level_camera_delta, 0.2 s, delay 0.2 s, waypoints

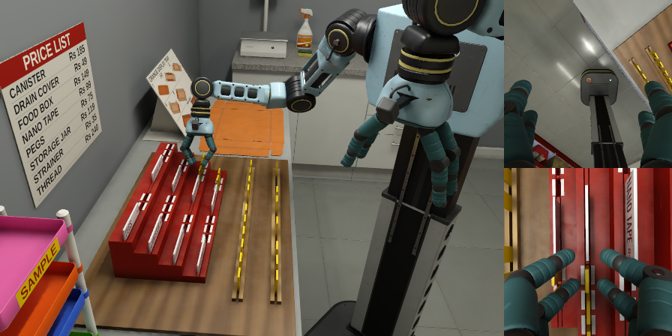R -142 634 1090, -2 92 -39, -100 0 6, 25, tips 19 -21 131, 19 20 131, -19 18 131, -19 -17 131. L 209 282 474, 0 100 0, -73 0 68, 112, tips 19 66 131, 19 -66 131, -19 -66 131, -19 66 131. Base. Camera 774, 2 51 86, 100 -4 0

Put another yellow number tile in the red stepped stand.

R523456481500498500497t500502500i500499500m500499501r500501500 L500500500500500500500 B500500500
